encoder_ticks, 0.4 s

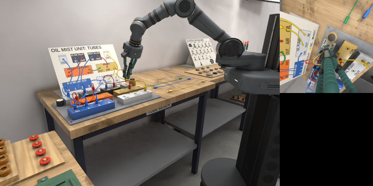R joints -26 35 43 77 -30 51 60, 717 -73 920, 27 -25 -93, -93 -33 -18, 15. Torso joints 716. Base. Camera 566 995 1184, 6 -94 -33, -100 -7 0
1754,2444,2537,2920,1703,2627,2734,15,716,0,0,2048

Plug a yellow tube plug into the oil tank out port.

1743,2459,2551,2939,1705,2588,2754,0,716,0,0,2048
